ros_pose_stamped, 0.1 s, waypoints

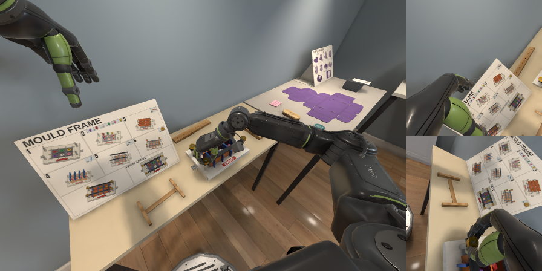R 435 -138 87, -1 -1 -100, 28 96 -1, 16, tips 13 30 124, 23 58 125, 6 63 125, -10 41 57, -22 41 51. L 442 127 424, 0 0 -100, -100 0 0, 96, tips 15 12 123, 21 -106 124, 4 -106 125, -13 -107 122, -28 -104 102. Base. Camera 100 -24 550, 71 -22 -68, -29 -96 0
right_pose: {position: {x: 0.4353, y: -0.1384, z: 0.0874}, orientation: {x: -0.141, y: -0.990, z: 0.003, w: 0.002}}
right_gripper: {position: 0.0161}
right_thumb: {thumb_x: 0.0131, thumb_y: 0.0297, thumb_z: 0.1243}
right_index: {index_x: 0.0232, index_y: 0.0585, index_z: 0.1249}
right_middle: {middle_x: 0.0057, middle_y: 0.0631, middle_z: 0.1254}
right_ring: {ring_x: -0.0097, ring_y: 0.0413, ring_z: 0.0567}
right_little: {little_x: -0.0218, little_y: 0.0411, little_z: 0.0515}
left_pose: {position: {x: 0.4423, y: 0.1268, z: 0.4241}, orientation: {x: 0.707, y: -0.707, z: -0.001, w: 0.001}}
left_gripper: {position: 0.0960}
left_thumb: {thumb_x: 0.0151, thumb_y: 0.0120, thumb_z: 0.1231}
left_index: {index_x: 0.0211, index_y: -0.1057, index_z: 0.1242}
left_middle: {middle_x: 0.0040, middle_y: -0.1062, middle_z: 0.1253}
left_ring: {ring_x: -0.0125, ring_y: -0.1069, ring_z: 0.1215}
left_little: {little_x: -0.0281, little_y: -0.1044, little_z: 0.1022}
base: {forward: 0.0000, left: 0.0000, turn_left: 0.000}

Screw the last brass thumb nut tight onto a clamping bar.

right_pose: {position: {x: 0.4381, y: -0.1408, z: 0.0868}, orientation: {x: -0.177, y: -0.984, z: 0.003, w: 0.002}}
right_gripper: {position: 0.0023}
right_thumb: {thumb_x: 0.0207, thumb_y: 0.0616, thumb_z: 0.1113}
right_index: {index_x: 0.0214, index_y: 0.0448, index_z: 0.1194}
right_middle: {middle_x: 0.0051, middle_y: 0.0471, middle_z: 0.1184}
right_ring: {ring_x: -0.0097, ring_y: 0.0422, ring_z: 0.0558}
right_little: {little_x: -0.0216, little_y: 0.0416, little_z: 0.0509}
left_pose: {position: {x: 0.4433, y: 0.1266, z: 0.4240}, orientation: {x: 0.707, y: -0.707, z: 0.000, w: 0.000}}
base: {forward: 0.0001, left: 0.0000, turn_left: 0.000}
